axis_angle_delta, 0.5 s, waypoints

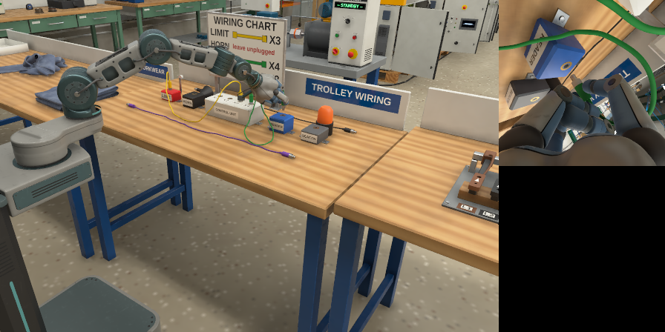R 834 -355 970, 75 -25 -61, 59 -14 79, 0, tips 0 22 127, 14 0 157, 0 -18 95, -14 0 157. Base. Camera -477 -1098 1468, 73 50 -46, 57 -82 0

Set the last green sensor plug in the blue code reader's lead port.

position: -0.1 0.0 -0.4; rotation: -0.16 -0.68 -0.72 0.7; thumb: 0.0 0.7 -0.7; index: -2.0 0.0 -1.2; middle: 0.0 -0.6 0.2; ring: 2.0 0.0 -1.2
